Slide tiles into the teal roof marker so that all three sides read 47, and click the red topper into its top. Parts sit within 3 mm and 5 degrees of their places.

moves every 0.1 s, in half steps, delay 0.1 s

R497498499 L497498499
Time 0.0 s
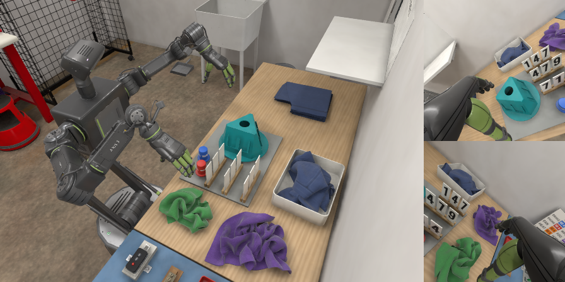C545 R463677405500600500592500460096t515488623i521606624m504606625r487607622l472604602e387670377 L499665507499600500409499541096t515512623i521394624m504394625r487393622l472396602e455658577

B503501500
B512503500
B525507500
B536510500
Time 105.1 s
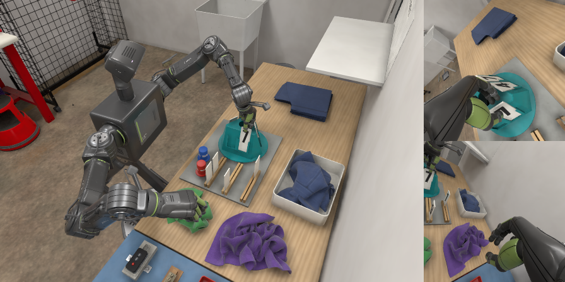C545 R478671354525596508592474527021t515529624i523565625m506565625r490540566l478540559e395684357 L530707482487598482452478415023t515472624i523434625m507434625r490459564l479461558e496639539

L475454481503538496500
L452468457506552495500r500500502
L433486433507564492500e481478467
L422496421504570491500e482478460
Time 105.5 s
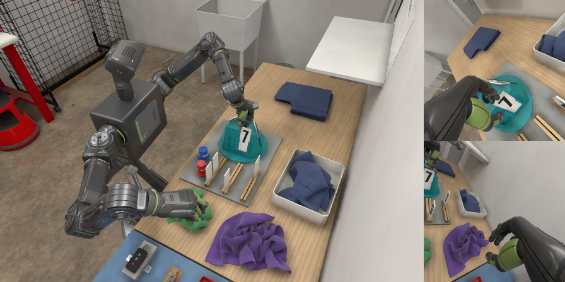C545 R478671354525596507592474527021t515529624i523565625m506565625r490540566l478540559e395684357 L521701473486599491424484437024t515472624i523434625m507434625r490459566l479461559e492635536

L420498422504570491500e485484461
L421502423502570490500e487490462
L419510424502572490500e489494461
L422518425499572489500e494500461
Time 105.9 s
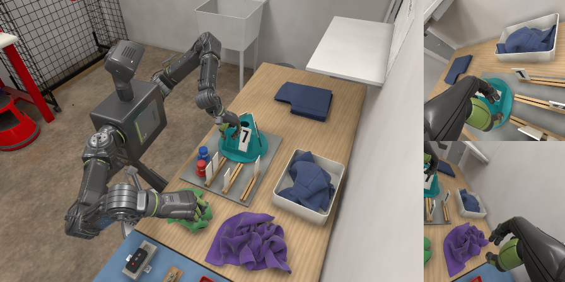C545 R478671353525596508592474527021t515529624i523565625m506565625r490540566l478540559e395684357 L504702456491600500402491484024t515473624i523434625m507434625r490459566l479461559e489632527

L424530429497572490500e498506461
L431540434497568490500
L440544443496562493500
L454538458496548496500
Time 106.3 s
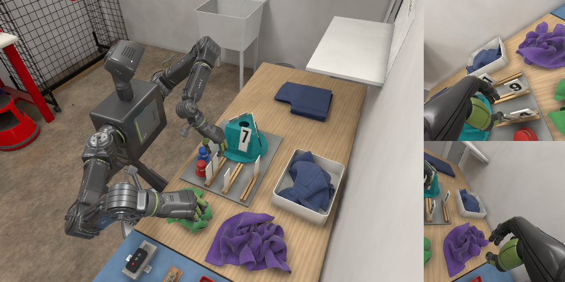C545 R478671353525596508592473527021t515529624i523565625m506565625r490540566l478540559e395684357 L490710442498600502406498534024t515473624i523434625m507434625r490459566l479461559e490634519

L469524475496530496500
L486512489496514497500
hold
L499498503
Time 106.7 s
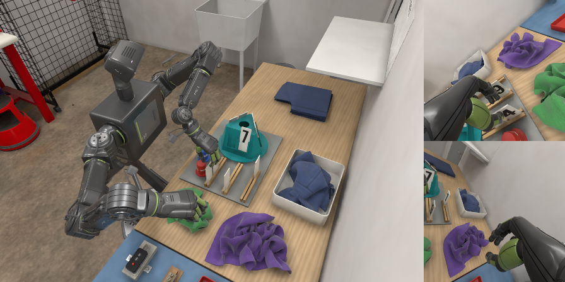C545 R478671354525596507592473527021t515529624i523565625m506565625r490540566l478540559e395684357 L486713438500600500412500548024t515473624i523434625m507434625r490459566l479461559e490636517

hold
L499498503500500500500
hold
L500506504
L500520504
L500530504500502500500t500496500i500505500m500505500
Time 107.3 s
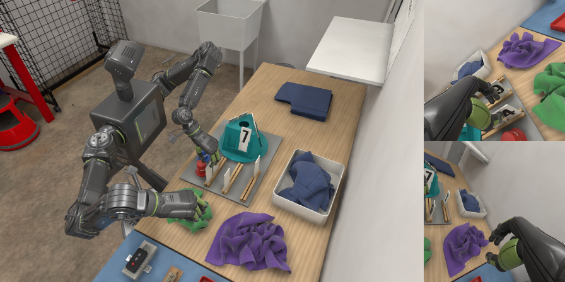C545 R478671353525596507592473527021t515529624i523565625m506565625r490540566l478540559e395684357 L486715438500600500412500548024t515473624i523434625m507434625r490459566l479461559e491637516

L500534504
L500526504t500496500i500505500m500505500e502508490
L499512503t500496500i500505500m500506500
Li500505500m500505500
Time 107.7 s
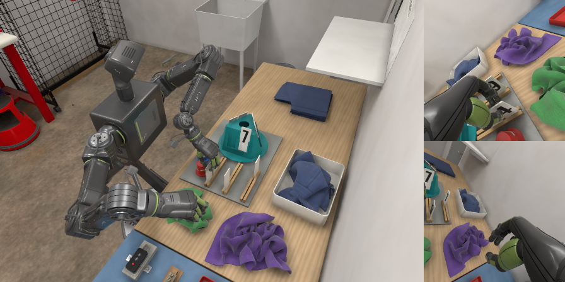C545 R478671353525596508593474527021t515529624i523565625m506565625r490540566l478540559e395684357 L486721438500600500413500549014t515468624i523439625m507440626r490459566l479461559e492639514

Lt500497500i500505500m500506500
Lt500496500i500506500m500506500
Lt500496500i500505500m500506500
Lt500496501i500506500
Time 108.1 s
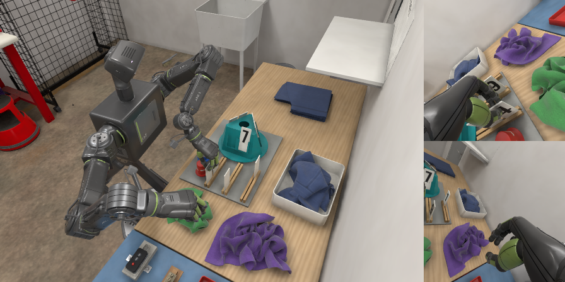C545 R478671353525596507592473527021t515529624i523565625m506565625r490540566l478540559e395684357 L486721438500600500413500549003t515464624i524446626m507447626r490459566l479461559e492639514

Lt500498500m500502499
L499490503t502482493i498509496m499509495r500500498l500500499
L499476503t505465481i495517491m498517489r500500497l500500497
L500458504498496501500t507455471i494522487m497522485l501500497
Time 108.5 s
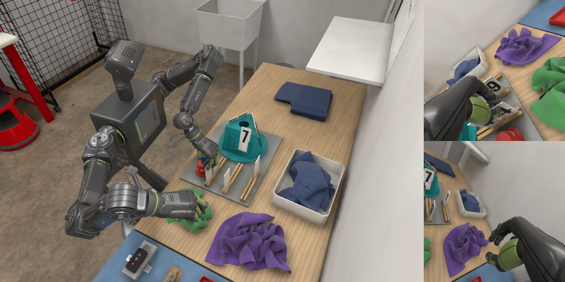C545 R478671353525596508592473527021t515529624i523565625m506565625r490540566l478540559e395684357 L486719438500600500413500549000t515462624i524449625m507449625r490459565l479461558e492638515

L497442504499490503500t507457472r500500497
L497424504497478504500t507457472i492522488m497523485r500500497l501499498
L497406504496462506500i493524487l500500498e465458502
L502398513495448507500r499500497l500500498e458454501
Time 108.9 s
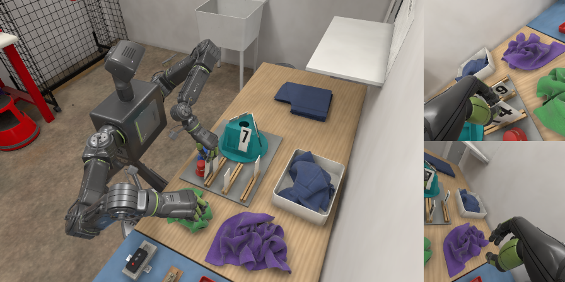C545 R478671354525596507593474527021t515529624i523565625m506565625r490540566l478540559e395684357 L486704438498600498406498533000t515460623i524448625m507449625r491459561l479460555e487632518

L507398523495440507500l500500498e461458506
L518416545493436508500r500500497l500499498e470468520
L531440570490434507500e481476539
L543466590489434505500e495484552
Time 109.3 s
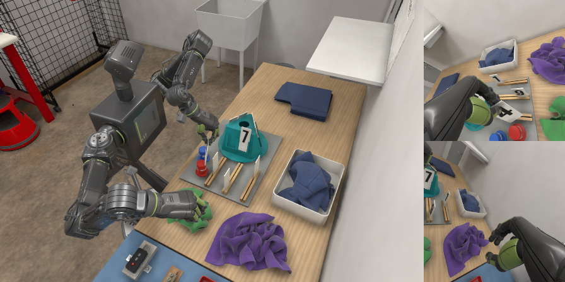C545 R478671353525596508592473527021t515529624i523565625m506565625r490540566l478540559e395684357 L490686446495599491401494487000t516460623i524449626m507449625r490460558l479460553e481625523

L548486599491438505500r500499498l500499498e504492561
L547498602493444504500e505498563
L546504600492446502500e506502564
L546504600493446499500r499499499l500499499e504506565
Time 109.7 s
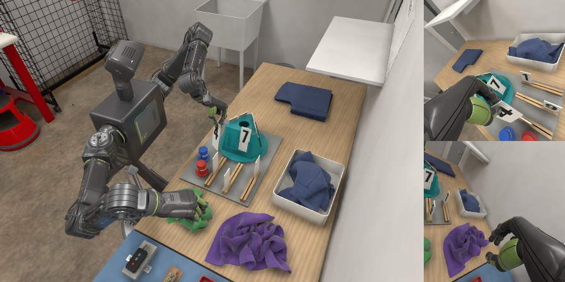C545 R478671354525596508592474527021t515529624i523565625m506565625r490540566l478540559e395684357 L502685470499598481419489443000t516460623i524449626m507449625r490459557l478459551e482624538

L546504600493446499500e503508563
L543508595493448499500e503510559
L542514587492450497500e503512550
L535520570495456498500
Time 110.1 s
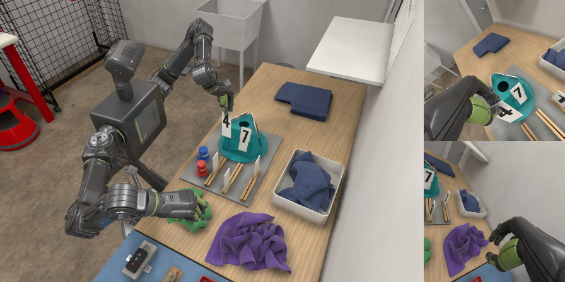C545 R478671354525596507592473527021t515529624i523565625m506565625r490540566l478540559e395684357 L511688489508597477446485417000t516460623i524449626m507449625r490458556l478458551e482626551

L523522545496468497500
L512516523497480499500
L505508509
L500500504
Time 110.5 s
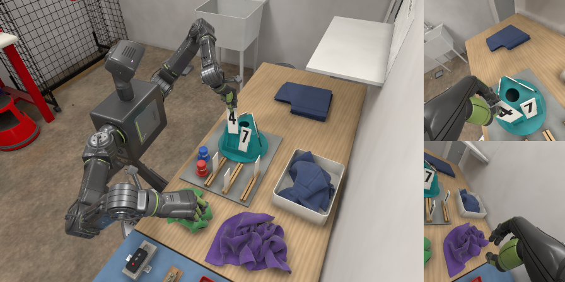C545 R478671353525596508592473527021t515529624i523565625m506565625r490540566l478540559e395684357 L514691493511597477456484411000t516460623i524449626m507449625r490458556l478458551e483628554

hold
hold
L500502504504502500500
L503506505507502501500
L503510505507502501500
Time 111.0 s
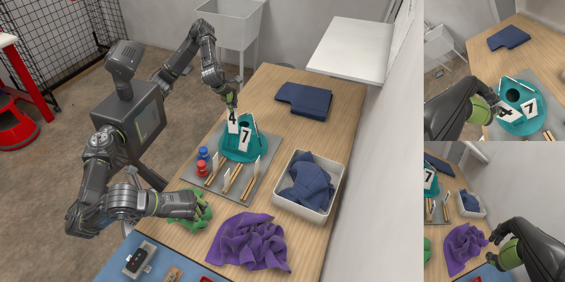C545 R478671354525596507592473527021t515529624i523565625m506565625r490540566l478540559e395684357 L514691493511597480455487411000t516460623i524449626m507449625r490458556l478458551e484628553

L503512505504504500500
L501512506503502501500
L501510506
L497510504502500499500
